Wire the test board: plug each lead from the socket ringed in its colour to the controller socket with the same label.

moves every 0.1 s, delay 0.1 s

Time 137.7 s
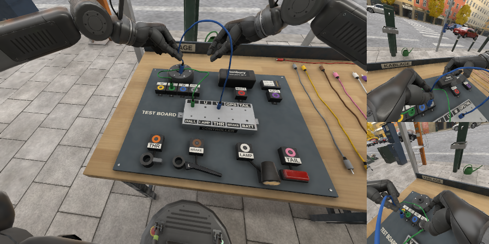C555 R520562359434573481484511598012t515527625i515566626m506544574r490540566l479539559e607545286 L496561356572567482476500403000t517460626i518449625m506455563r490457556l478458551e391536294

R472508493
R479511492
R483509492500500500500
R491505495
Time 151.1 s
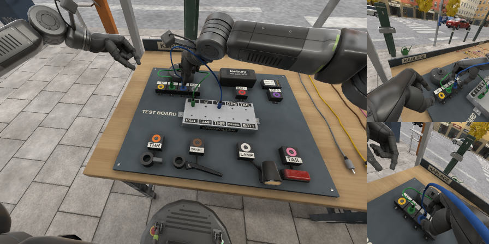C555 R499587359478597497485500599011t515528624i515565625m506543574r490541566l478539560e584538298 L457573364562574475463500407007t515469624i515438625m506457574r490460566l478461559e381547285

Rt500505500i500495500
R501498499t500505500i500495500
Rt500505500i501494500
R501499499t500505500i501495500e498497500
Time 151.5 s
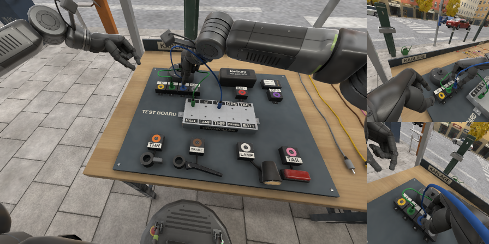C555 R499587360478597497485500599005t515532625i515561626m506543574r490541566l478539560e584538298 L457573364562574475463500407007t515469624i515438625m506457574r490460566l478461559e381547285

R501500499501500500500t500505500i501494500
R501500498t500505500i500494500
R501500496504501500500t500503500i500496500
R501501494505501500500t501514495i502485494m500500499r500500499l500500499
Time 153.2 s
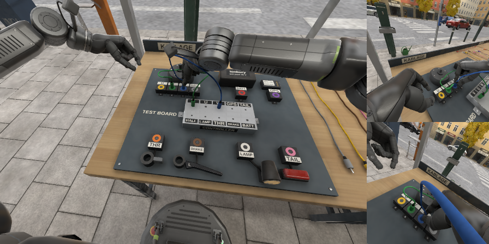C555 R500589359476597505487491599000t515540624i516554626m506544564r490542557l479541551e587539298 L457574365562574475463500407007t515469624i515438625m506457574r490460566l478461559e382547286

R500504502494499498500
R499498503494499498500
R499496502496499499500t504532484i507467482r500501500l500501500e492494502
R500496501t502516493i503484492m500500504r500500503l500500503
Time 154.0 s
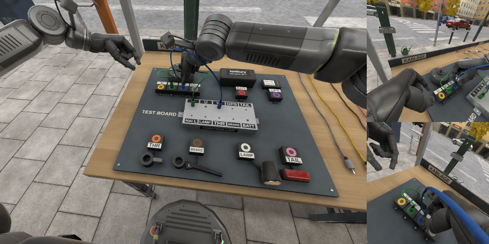C555 R499587360478597497485499599004t515533624i516560625m507545571r490540564l478540557e584537298 L457573364562574475463500407007t515469624i515438625m506457574r490460566l478461559e381547285

Rt500497500i499503500r500500502
hold
Rt500501500i500499500l501500501
Rt500501500r500500501
hold
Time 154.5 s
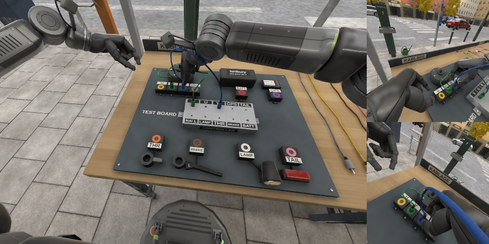C555 R499587360478597497485500599011t515528624i515565625m507543574r490540566l479539559e584537298 L457574364562574475463500407007t515469624i515438625m506457574r490460566l478461559e381547285

Rl500500501
hold
R501501499
R502507498
R502512496499500500500t500502500i500497500
R502509496t500504500i501495500
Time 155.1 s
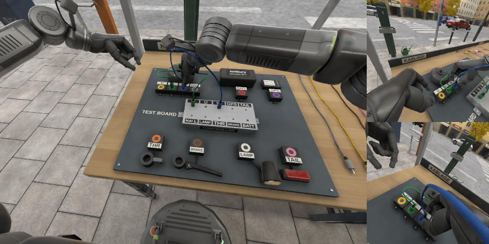C555 R499589360478597497485500599011t515529624i515565625m507543574r490540566l479539560e584537298 L457574364562574475463500407007t515469624i515438625m506457574r490460566l478461559e381547285

R501502498t500504500i501495500
R501499499t500504500i501495500
Rt500504500i500495500
Rt500504500i500499500
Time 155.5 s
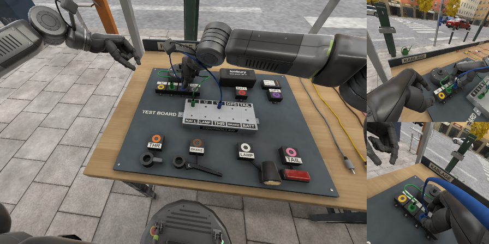C555 R500591359478597496485500599004t515533624i516560626m507543574r490540566l479539560e584539298 L457574364562574475463500407007t515469624i515438625m506457574r490460566l478461559e381547285

R501500498501500500500t500504500
R501501497502500500500t500505499i501492498
R501501497502501500500t502514495i503482494m500500497r500500497l500500498
R501500497t503522491i505473489l501500497
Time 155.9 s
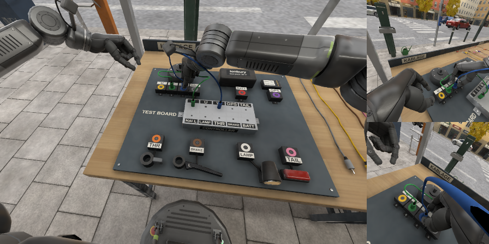C555 R500591359478598498485499599001t515536624i516559626m507543574r490540566l478539560e585539298 L457574364562574475463500407007t515469624i515438625m506457574r490460566l478461559e381547285

R501500498501500500500t503525489i505472487m500500497r500500497
R501500498i505473488m500500497r500500497l501501497
R501501498m500500497r500500497
Rm500500497r500500497l500500498
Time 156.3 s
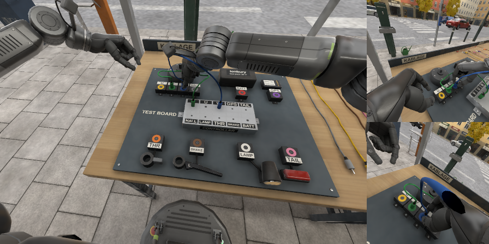C555 R500591359478598499486497599000t515537624i516558626m507544570r490540562l479540556e585539298 L457574364562574475463500407007t515469624i515438625m506457574r490460566l478461559e381547285

R501502498m500500497r500500497l500500498
hold
Rm500500497r500501497l500501498
hold
Ri505472487m500500497l500501498
hold
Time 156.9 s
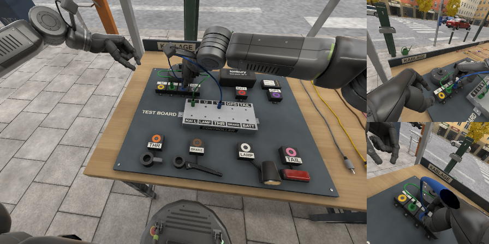C555 R500592359478597499486497599000t516537624i516558626m507544565r490541558l478541553e585539298 L457574364562574475463500407007t515469624i515438625m506457574r490460566l478461559e381547285

Rm500501498r500501499
R501501499
hold
R501500499r499501499
R501499498
R501498498
hold
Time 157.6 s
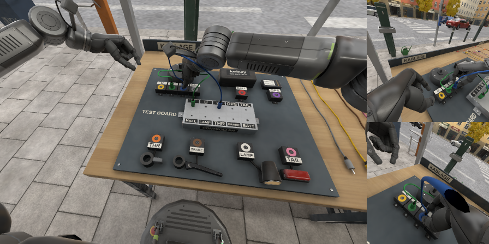C555 R500591359478598499485497599000t515537624i516558626m507545563r490542556l478541551e585539298 L457574364562574475463500407007t515469624i515438625m506457574r490460566l478461559e381547285

hold
Rt502522491i504475489m500500501r500501500
Rt501511496i502487495m500498503r500499504l500500502
Rt500499500i500500499m500500506r500498508l501497505
Rt499494500i498505499m500499506r500499506l501498504
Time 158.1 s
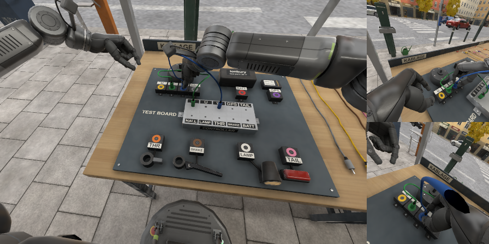C555 R500591359478598499486498599000t515537624i517558626m507544564r490542557l478541552e585539297 L457574364562574475463500407007t515469624i515438625m506457574r490460566l478461559e381547285

Rt500494500r500500503l500499503
Rt500495500i499504499m499500502r500500502l500500502
Rt500498500i500502500m499500502
Ri500500501m500500502r500500502l501500502
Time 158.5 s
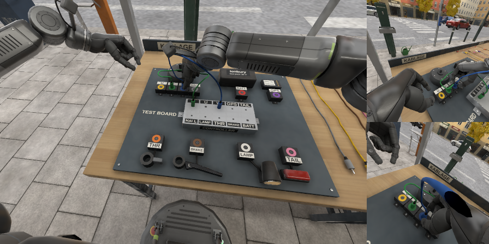C555 R500591359478598499485498599007t515531624i515563625m507543570r490541563l478539556e585539298 L457574364562574475463500407007t515469624i515438625m506457574r490460566l478461559e381547285

R503495500t500499501i500501501m500500502r500500502 L502493496501499501500t500502500i500498500
R507489500t500499500m500500502l501500502 L505483490502498503500
R513481501t500499500m500500502 L508472483503496506500
R518475501m500500502l500500501 L511464478503495508500
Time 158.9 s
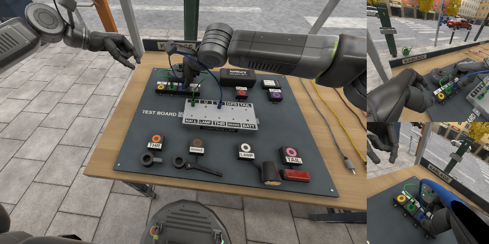C555 R501590359478598499485498599009t515529625i515564626m506543572r490541566l479539559e586538297 L458571363561576477464501407009t515471625i516437625m506457574r490460566l478461559e381545283

R520470500e513486491 L511460476503495509500
R522465500e513484490 L511460476502495509500
R523461497500501501500e514484489 L511463478502495509500
R525459491499503502500e518484486 L510468480502496508500
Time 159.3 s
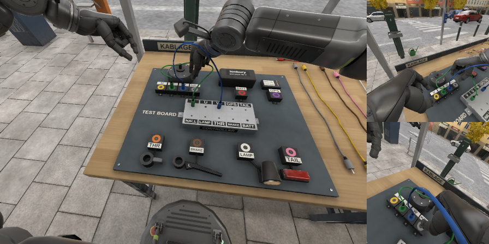C555 R508578360478598499485497599010t515529624i515565626m506543574r490541566l479539560e591533294 L461557354553583484471500404010t515471625i516436625m506457574r490460566l478461559e379538281

R528459484499504502500e522483482 L507477486501497506500
R532460477499504502500e526484478 L504488492e503492501
R533462473499505503500e529486474
R533467471498505503500
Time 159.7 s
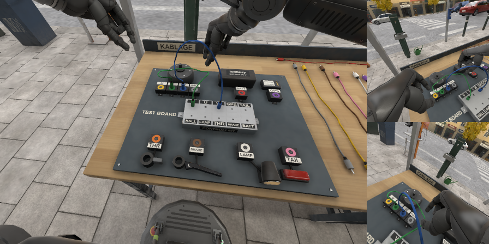C555 R519562355475597500490498600010t515529624i515565626m506543574r490541566l479539560e600526287 L464547349547588488476500403010t515471625i516436625m506457574r490460566l478461559e380532280

R531470474498505503500
R527474478498504502500
R519482484499503502500
R509491491
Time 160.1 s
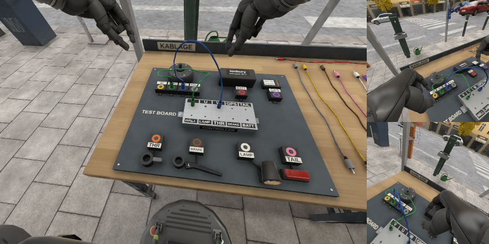C555 R532549344471596499498500600010t515529624i515565626m506543574r490541566l479539560e611522276 L464547349547588488475500403010t515471625i516436625m506457574r490460566l478461559e380532280

hold
L500499500
hold
hold
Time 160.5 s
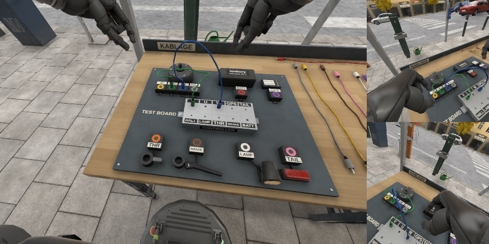C555 R534547342470595499499500600010t515529624i515565626m506543574r490541566l479539560e613522274 L464547349547588488475500403010t515471625i516436625m506457574r490460566l478461559e380532280

B501494500
B504484500
B507473500
B510463500
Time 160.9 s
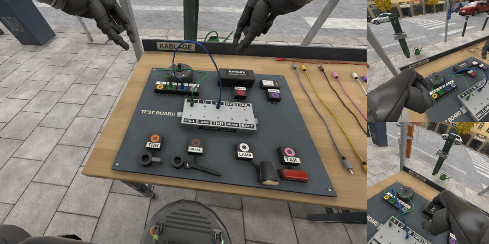C555 R534547342471596499499500600010t515529624i515565626m506543574r490541566l479539560e614522275 L464547349547587488475500403010t515471625i516436625m506457574r490460566l478461559e382532281

B512453500
B514446501
B515441501
B516438500
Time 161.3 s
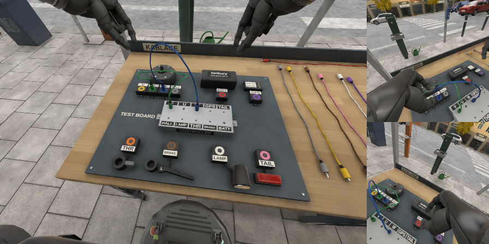C555 R535547342470595499499500600010t515529624i515565626m506543574r490541566l479539560e613523274 L464547349547588488475500403010t515471625i516436625m506457574r490460566l478461559e381532281

B516437500
B516438500
B515440500
B514446500
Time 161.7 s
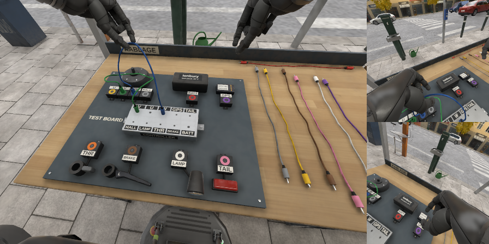C555 R534547342470595499499500600010t515529624i515565626m506543574r490541566l479539560e612522274 L464547349547588488475500403010t515471625i516436625m506457574r490460566l478461559e380532280

B513452501
B511460501
B508469500
B505480500
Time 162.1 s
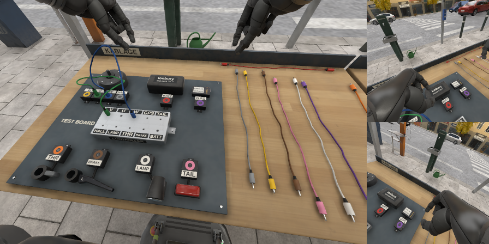C555 R534547342470595499499500600010t515529624i515565626m506543574r490541566l479539560e611522274 L463547349546588488475500403010t515471625i516436625m506457574r490460566l478461559e379532280

B502491500
hold
hold
hold
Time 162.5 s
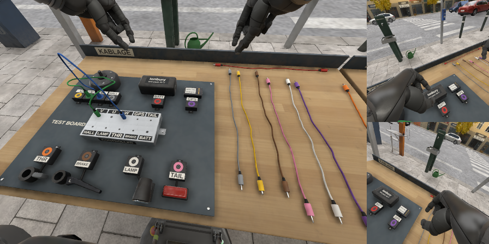C555 R533547342470595499499500600010t515529624i515565626m506543574r490541566l479539560e611522275 L463547349546588488475500403010t515471625i516436625m506457574r490460566l478461559e379532280

hold
R503499500500500500500
hold
hold
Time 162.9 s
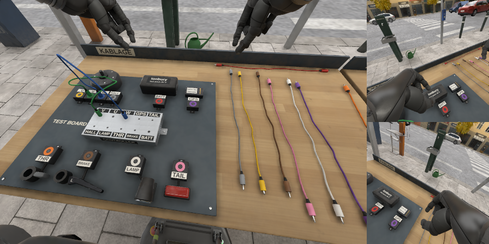C555 R534547342470595499499500600010t515529624i515565626m506543574r490541566l479539560e612522274 L464547349547588488475500403010t515471625i516436625m506457574r490460566l478461559e380532280

hold
hold
hold
hold
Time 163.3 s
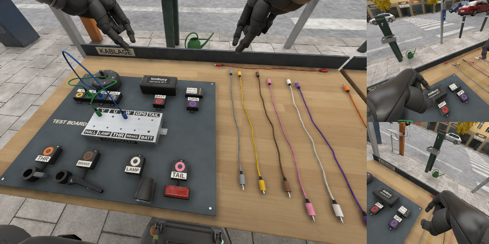C555 R534547342471596499499500600010t515529624i515565626m506543574r490541566l479539560e612522275 L464547349547588488475500403010t515471625i516436625m506457574r490460566l478461559e381532280

hold
R508502489500505496500 L507502505502504504500
R516506477500511492500 L513505512503509509500
R523509467500517489500 L520509519505514513500
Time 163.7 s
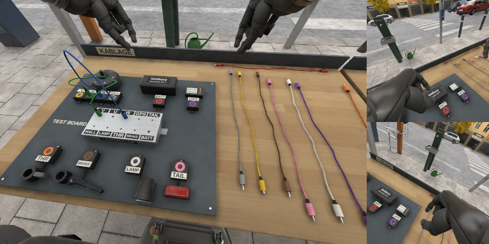C555 R536548340474597501503500600010t515529624i515565626m506543574r490541566l479539560e613522274 L465548351543589487472500404010t515471625i516436625m506457574r490460566l478461559e381532281

R528511462499520487500 L523510522507516514500
R530512459497522486500 L525512524509518515500
R530514457496523484500e499483488 L527513525510519516500
R527514457494523484500e494482493 L530513525511519515500
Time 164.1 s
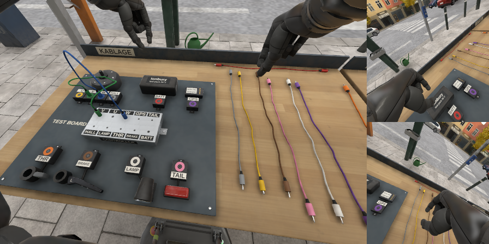C555 R547553325492600504531499595010t515529624i515565626m506543574r490541566l479539560e615517267 L473553360521597489450501414010t515471625i516436625m506457574r490460566l478461559e392529293

R523514458493523485500e488477495 L534513525513519514500
R517514458491523485500e480469496 L540513524514519513500
R511514459490523486500e472464497 L544514522515519513500
R507515460489523487500e466464499 L549514521516519511500
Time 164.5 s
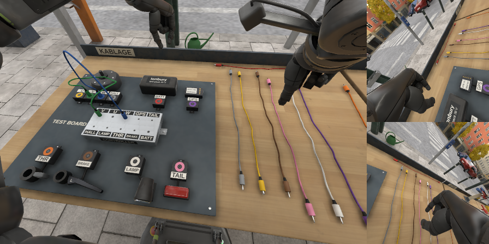C555 R557559308513599493559498580010t515529624i515565626m506543574r490541566l479539560e611508264 L487559372499600503428502431010t515471625i516436625m506457574r490460566l478461559e408527304

R504515461488524488500e462465500 L552514521516520510500
R503514464487523489500e462472503 L553514519517519509500
R501514466487523490500e467484510 L554515516517519508500
R498515470486522491500 L556515512518519506500
